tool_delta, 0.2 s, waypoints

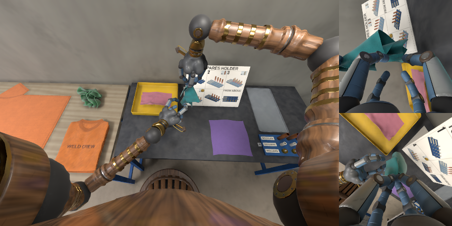R 111 529 509, 0 100 0, 100 0 -7, 0, tips 0 -9 179, 9 2 180, -4 9 181, -12 -1 179. L 63 690 464, 52 28 81, 45 71 -54, 55, tips 0 37 179, 37 0 179, 0 -37 179, -36 0 179. Base. Camera 848, 0 86 51, 100 0 0

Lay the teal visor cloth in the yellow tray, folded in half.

R500500500500500500500t500530478i457499464m505455463r541501466 L505506513501499500501t500499500i500500500m500500500r500500500 B500500500
